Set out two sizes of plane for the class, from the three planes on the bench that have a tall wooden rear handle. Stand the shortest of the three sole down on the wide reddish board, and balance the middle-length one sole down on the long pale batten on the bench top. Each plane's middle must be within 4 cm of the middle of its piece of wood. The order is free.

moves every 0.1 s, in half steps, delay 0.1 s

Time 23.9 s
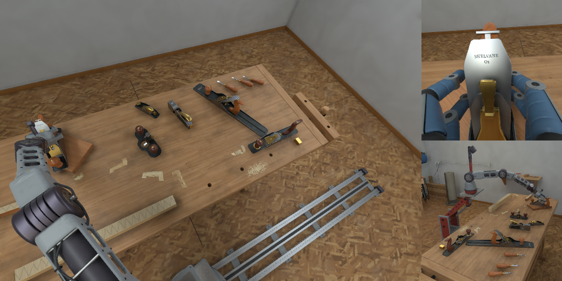C561 R330718366464566566589503546051t518452647i518519649m482529649r482472649e416635266

Rt500499500i500512500m500511499r500488499
Rt500498500i500510499m500513499r500487499
Ri500510499m500513499r500487499
Ri500511499
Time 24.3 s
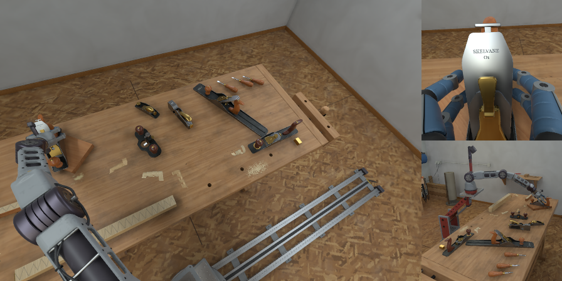C561 R330718365464566566589502546065t518451646i518531650m482540648r482460648e416637266

Ri500511498
Ri500511498
R500500500t500499501i500511498
R503488496
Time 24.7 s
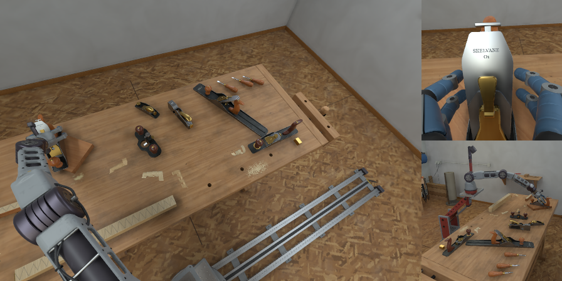C561 R330718365464566566589502546079t518450646i518545648m482549647r482451647e416637266

R507472487
R511446478
R516428471
R521410463
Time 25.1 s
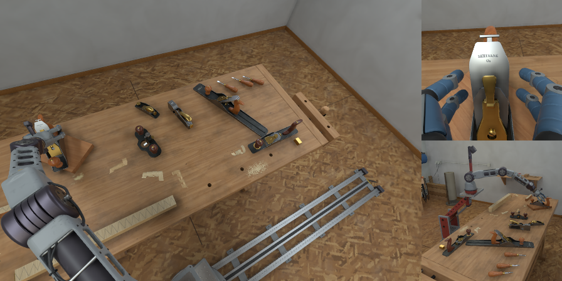C561 R331711363464566566589502546086t518449647i518551647m482549647r482451647e416629265

R525400459
R538400456500500500500
R556408457503500501500
R575426463504500500500
